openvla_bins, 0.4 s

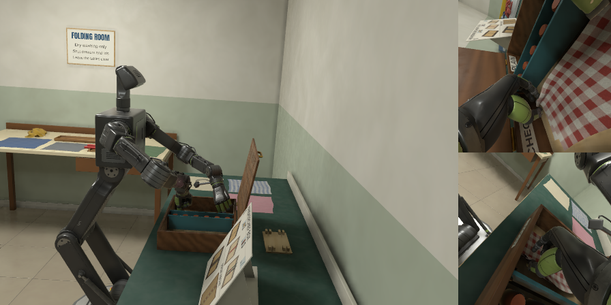R -236 290 1908, -5 97 23, 1 -23 97, 10, tips 15 29 124, 15 65 126, 6 44 74, -10 40 66, -21 39 60. L -19 301 1916, 37 90 21, 1 -23 97, 20, tips 15 -29 124, 23 -64 126, 6 -64 126, -10 -41 66, -21 -39 60. Base. Camera 777, 6 -97 -23

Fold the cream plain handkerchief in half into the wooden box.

129 97 122 128 128 128 28 128 128 128 128 128 128 128 128 128 128 128 128 128 128 128 130 98 122 128 128 128 55 128 128 128 128 128 128 128 128 128 128 128 128 128 128 128 128 128 128
